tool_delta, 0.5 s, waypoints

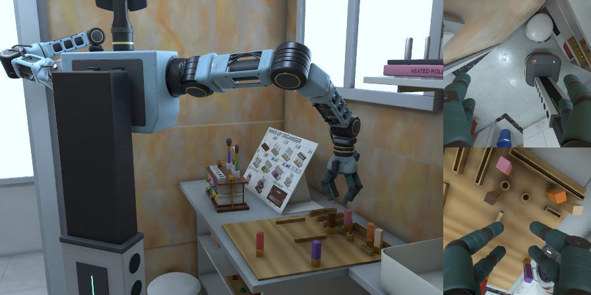R 362 407 1135, 0 100 1, 70 1 -71, 31, tips 18 -24 131, 19 23 131, -19 23 132, -19 -24 132. L -495 117 1588, 0 100 0, 93 0 -36, 112, tips 19 66 131, 19 -66 131, -19 -66 131, -19 66 131. Base. Camera 568, 0 21 98, 100 1 0

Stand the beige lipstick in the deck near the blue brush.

R500619554499500499499t500500500i500500500m500500500r500500500 L500501500500500500500 B500500500
